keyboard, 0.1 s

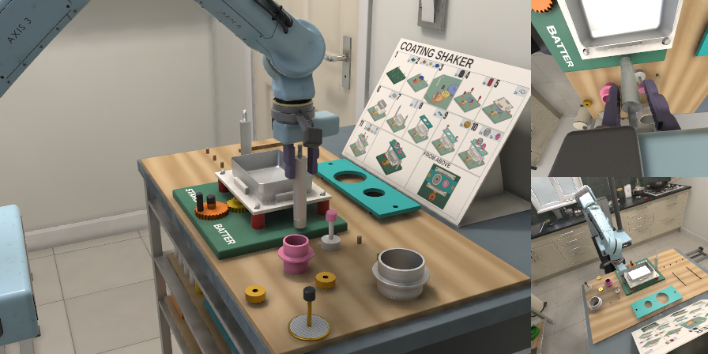R 37 368 928, 0 100 0, 88 1 48, 32. Camera 1367, -1 38 93, 100 2 0

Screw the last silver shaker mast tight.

> d2 s2 q12
